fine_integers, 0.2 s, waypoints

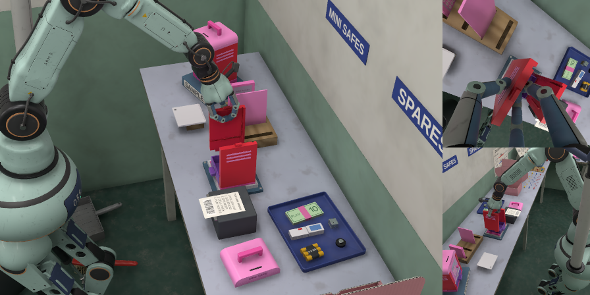R 505 183 1003, 33 11 -94, 32 -95 1, 6, tips 0 -17 145, 2 6 145, -7 6 143. Base. Camera 561 -1177 2057, -4 75 -65, 100 6 0
50548,18308,100293,-30004,-4991,-5393,590,0,-1748,14479,205,576,14481,-725,574,14271,0,0,0

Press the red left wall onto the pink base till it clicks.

50581,18291,99463,-30056,-4985,-5304,4090,0,1681,12035,-3206,-1891,10139,2671,-1559,10682,4,4,0
